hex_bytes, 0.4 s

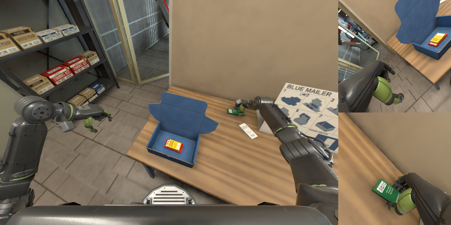R 482 609 516, 1 100 0, 16 0 99, 39, tips 16 20 124, 21 74 125, 4 74 125, -13 73 122, -27 71 109. L -305 433 290, -1 100 1, -57 0 -82, 40, tips 15 -9 124, 15 -84 126, 6 -44 74, -10 -40 66, -22 -39 60. Base. Head 0 50. Camera 623, 0 77 64, 100 0 0

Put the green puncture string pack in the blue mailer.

8367415A480480281CBF08008008008008008008008008008008008008008008008067FE7FD80080080095E800800800800800800800800800800800800800800800800800800800800
